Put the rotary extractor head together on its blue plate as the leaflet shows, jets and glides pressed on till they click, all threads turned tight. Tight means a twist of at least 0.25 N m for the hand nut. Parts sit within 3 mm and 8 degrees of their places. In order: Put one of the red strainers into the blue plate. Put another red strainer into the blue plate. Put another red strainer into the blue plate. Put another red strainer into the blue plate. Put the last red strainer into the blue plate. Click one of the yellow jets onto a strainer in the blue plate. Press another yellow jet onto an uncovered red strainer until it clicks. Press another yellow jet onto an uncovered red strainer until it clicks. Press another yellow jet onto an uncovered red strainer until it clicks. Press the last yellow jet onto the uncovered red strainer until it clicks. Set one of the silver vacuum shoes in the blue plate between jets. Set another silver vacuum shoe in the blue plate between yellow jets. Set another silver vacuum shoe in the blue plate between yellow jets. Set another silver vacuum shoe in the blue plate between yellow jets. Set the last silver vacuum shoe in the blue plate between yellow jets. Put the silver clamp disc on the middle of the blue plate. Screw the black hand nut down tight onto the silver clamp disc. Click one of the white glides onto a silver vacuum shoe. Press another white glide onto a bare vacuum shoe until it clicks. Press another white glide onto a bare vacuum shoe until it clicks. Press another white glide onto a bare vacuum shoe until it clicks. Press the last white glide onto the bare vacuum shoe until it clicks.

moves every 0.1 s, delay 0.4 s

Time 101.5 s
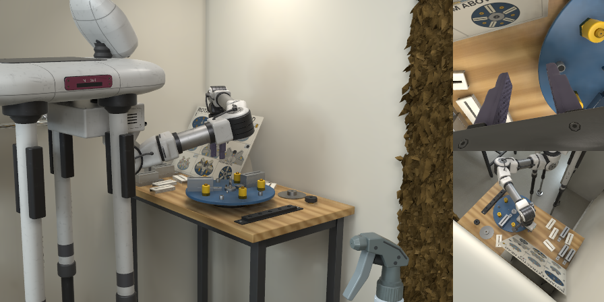C512 R491622808500600499562500421041e510575723

R452509540500501500500
R452510539501502500500
R452512538
R454515537
R461518533
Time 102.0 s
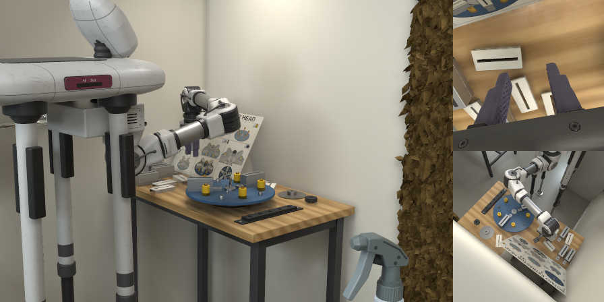C512 R465625829499600499560500420041e498576748

R472520524
R485516513
R495508505
hold
hold
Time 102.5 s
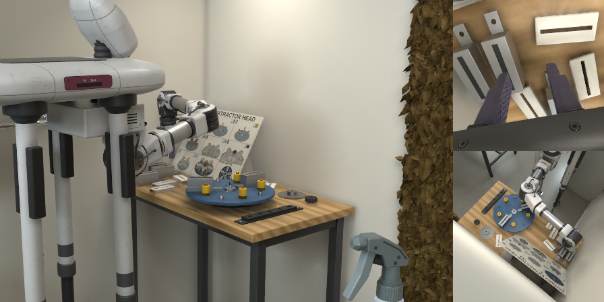C512 R442633847500600500558500419041e481581767

R500500500
R499506502500499500500
R498516505500497500500
R498524505500497500500
R499526503
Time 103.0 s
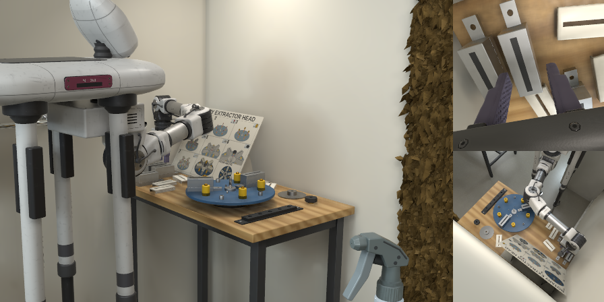C512 R440636850500600500558500419041e480582768

R500520501500499500500
hold
hold
hold
R500500500
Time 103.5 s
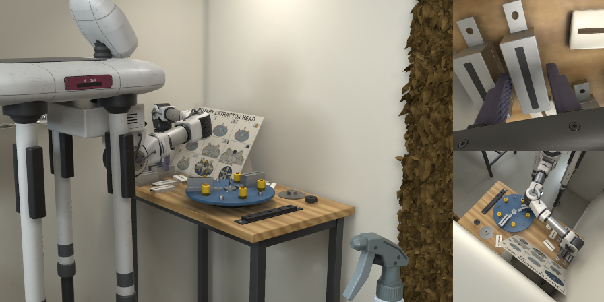C512 R439646851500600500561500421041e479587770

R500500500500500500460
hold
hold
hold
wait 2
R500498500
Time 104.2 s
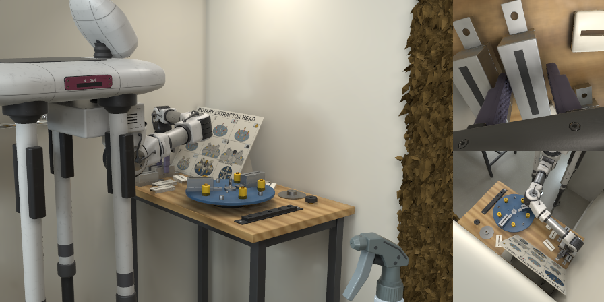C512 R439647851500600500561500421034e479587770

R500487500
R501474499500501500500
R506468493500504500500
R513470485500509500500
R524474473500518500500
R533478463500526500500
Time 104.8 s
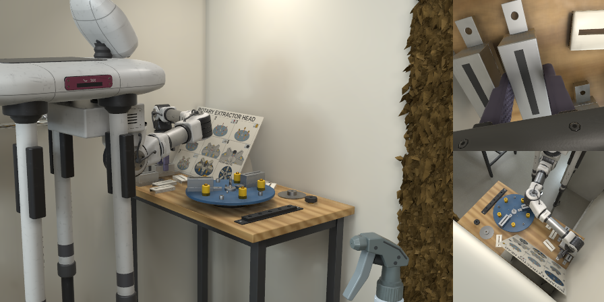C512 R439642851499600500561500421033e479585769

R538483458499533501500
R537487458499537501500
R536490459499539500500e527482456
R535491461499540500500
R534493461499540500500
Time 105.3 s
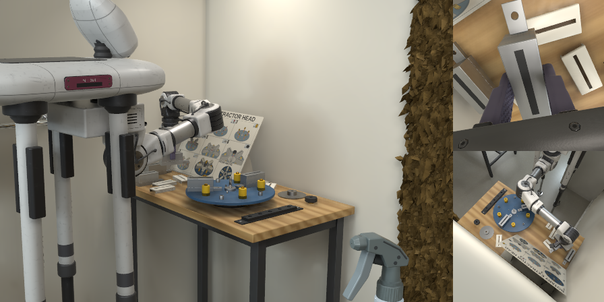C512 R452629837499600500529501404033e492576755

R534495462500539500500
R535495461500539500500e520501456
R536496460499539500500e519505455
R537499458499538500500e514499452
R538500457499536500500
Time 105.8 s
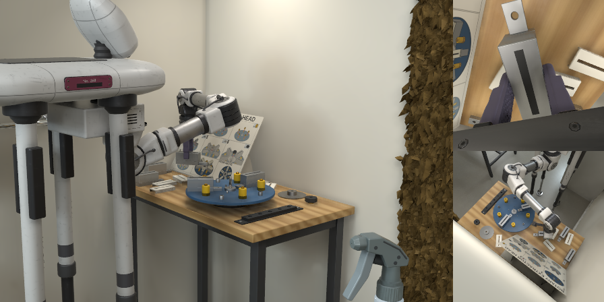C512 R471625816499600500459500409033e504568731

R538503457500531500500
R535507461500524500500
R525512472499513500500
R515515483499505500500
R507511493
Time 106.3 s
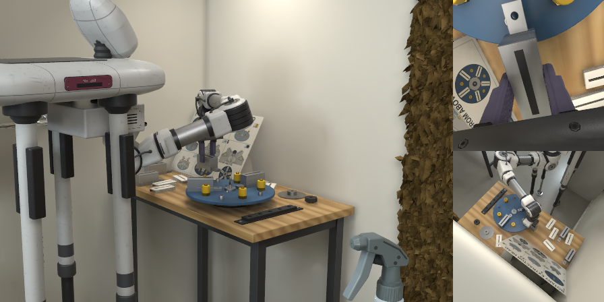C512 R490625794499600500412500453033e511568706

hold
hold
hold
R500500500
R500502500
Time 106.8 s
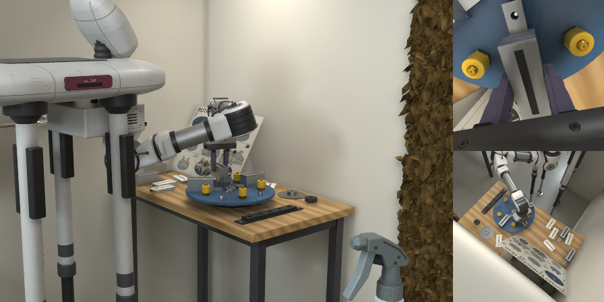C512 R498630786499600500407499464033e513570696

R499503500
R499504500
R500505500
R500505500
R500504500
R500504500
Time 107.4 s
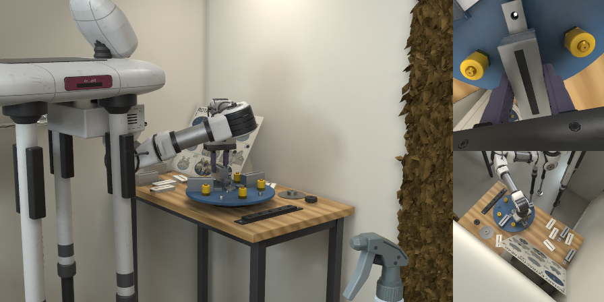C512 R498631786499600500407499464033e513570696

R500505500
R500505500
R500504500
hold
hold
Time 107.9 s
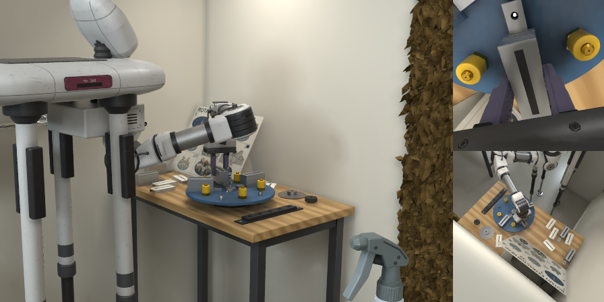C512 R498634786499600500407499464033e513572697

R500500500500499500513
hold
hold
hold
R500498500
R500487500
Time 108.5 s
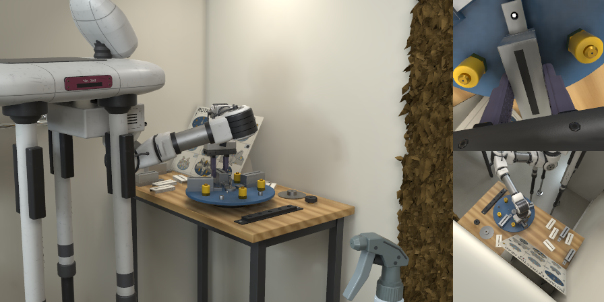C512 R498635786499600500407499463034e513572696

R499475501500501500500
R494472503500502500500
R486475507500504500500e498495509
R471483513500510500500e500501520
R458490520500517500500e498500531
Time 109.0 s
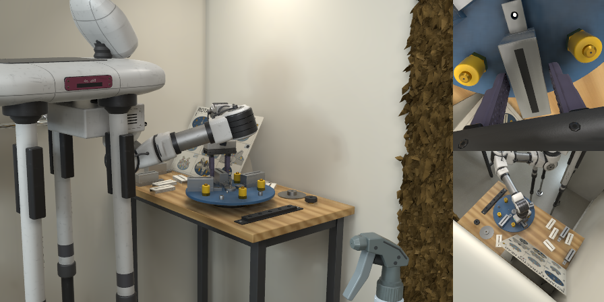C512 R498632786499600500407499463046e513570696

R450497524500522500500e497503539
R448501526500526500500e493500542
R448503526500529500500e492502543
R448504525500531500500e489503545
R447507525501532500500e485499545
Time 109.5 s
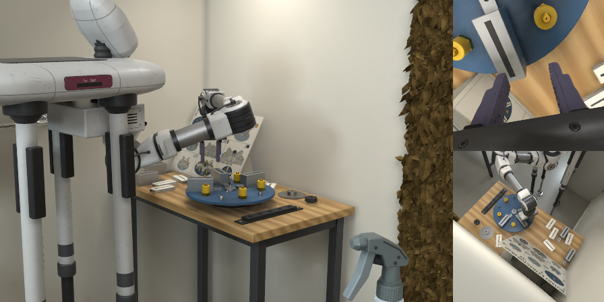C512 R484622793499600500402500481046e511569708

R448509526501532500500e482502546
R448509526501530500500e481509547
R449512525500527501500
R450515524500524501500
R454517522501519500500
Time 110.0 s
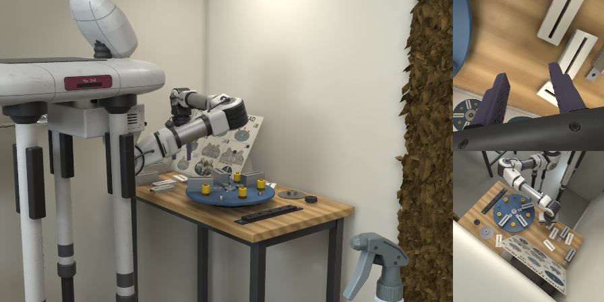C512 R456625806500600500406500534046e504569732

R465519516501512500500
R478518511
R490512505
hold
hold
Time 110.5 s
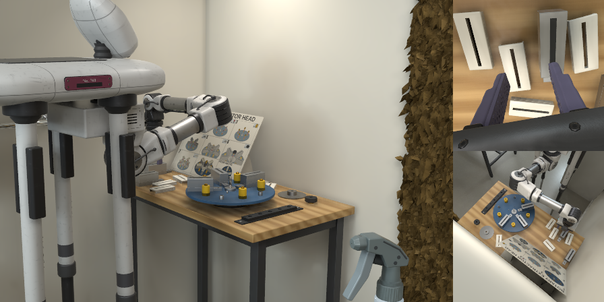C512 R431632818500600500428500570046e492571753

hold
hold
R500510501500505500500
R499520501500509500500
R499525500500507500500
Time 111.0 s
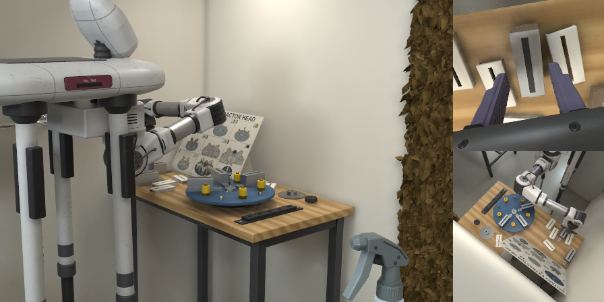C512 R427636820500600500430500571046e490573755

R500523500
R500515500
hold
hold
hold
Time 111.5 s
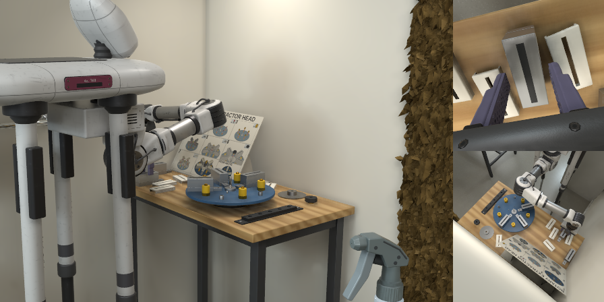C512 R427644821500600501436500577046e491576756

hold
R500500500500500500460
R500500500500500500460
R500500500500500500460
R500500500500500500460
R500500500500500500466
hold
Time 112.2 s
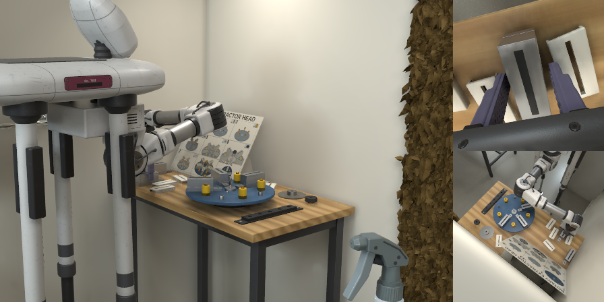C512 R427647821500600501436499577046e491577757

R500497500
R500485500
R503471498500499500500
R514462489500494500500
R528461480500489500500
R540466472500483500500e527492460
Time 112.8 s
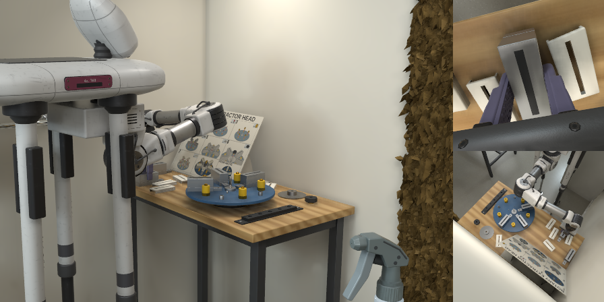C512 R427646820500600500436500577033e491576756

R546473467500478500500
R550479465499474500500
R551482464499472500500
R551485463499469499500
R551487463500468499500
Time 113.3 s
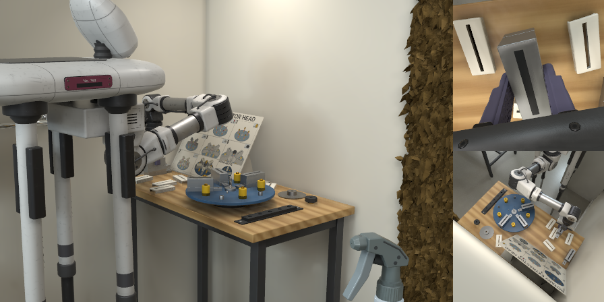C512 R439628812499600501423499564033e501570740

R552489463499467500500e518519449
R552491463499466500500e513512446
R552492463499465500500e507504445
R552493462500466499500e501497444
R553495462500467499500e498499446
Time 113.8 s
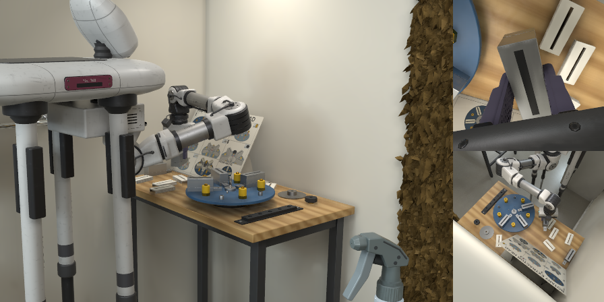C512 R466619793500600501401499515033e513575712

R553496463499468500500e494495448
R552498463499469500500e493501454
R551500463500471500500e489496456
R552504464500474500500e490502461
R551507464500478499500e490503466
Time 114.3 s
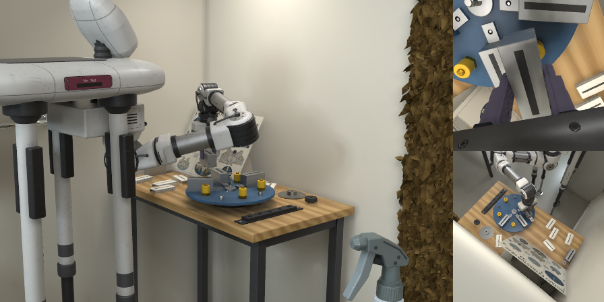C512 R493616773499600501410500456033e513576684

R547516466500483499500e490504470
R541523471500488500500e493508477
R526529482
R511529493
R502518498
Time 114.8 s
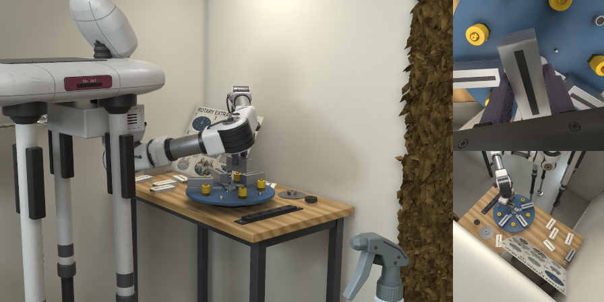C512 R520618754499600501440500420033e508577664

R499506500
hold
hold
hold
R500500500500499499500
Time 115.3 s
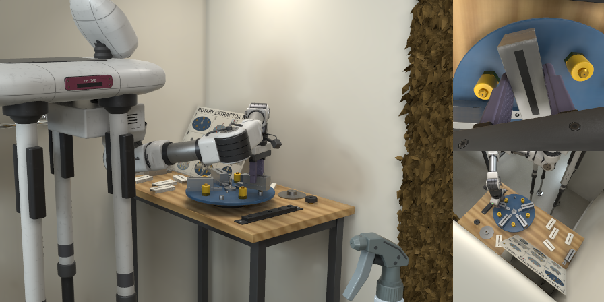C512 R529631747499600501446500416033e508582659

R501502500
R501504500
R500504500
R500504500
R500504500
R500505500
